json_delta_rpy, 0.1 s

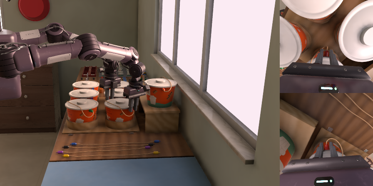R 652 -137 123, -3 13 -99, -98 -20 0, 20. L 614 59 124, -2 7 -100, 98 20 0, 20. Base. Camera -89 -1449 644, 49 83 -28, 86 -51 2

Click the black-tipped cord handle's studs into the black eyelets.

{"right": {"position": {"x": 0.1, "y": -1.4, "z": 12.7}, "rotation": {"roll": -0.1, "pitch": 0.0, "yaw": -0.3}, "grip": 0.17}, "left": {"position": {"x": -0.8, "y": 0.6, "z": 12.6}, "rotation": {"roll": 0.0, "pitch": 0.0, "yaw": -0.3}, "grip": 0.17}}
